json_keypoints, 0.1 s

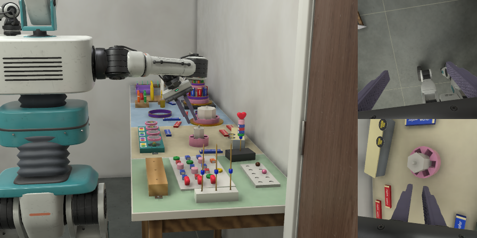R 451 -551 101, -3 -45 -89, 7 89 -45, 22. L 406 172 312, 0 0 -100, 0 -100 0, 128. Base. Camera -1341 -281 556, 96 -11 -24, -12 -99 0
{"right": {"points": [455.5, -497.8, 208.8, 449.8, -570.1, 110.9, 452.9, -532.4, 92.0]}, "left": {"points": [406.2, 172.0, 431.6, 406.3, 97.8, 311.7, 406.0, 245.8, 311.5]}, "base": [0.0, 0.0, 0.000]}

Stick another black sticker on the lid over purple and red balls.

{"right": {"points": [431.7, -528.6, 202.1, 425.1, -614.5, 115.9, 427.5, -579.9, 91.6]}, "left": {"points": [406.0, 171.9, 431.6, 406.2, 97.8, 311.7, 405.9, 245.8, 311.6]}, "base": [-0.1, 0.0, 0.000]}
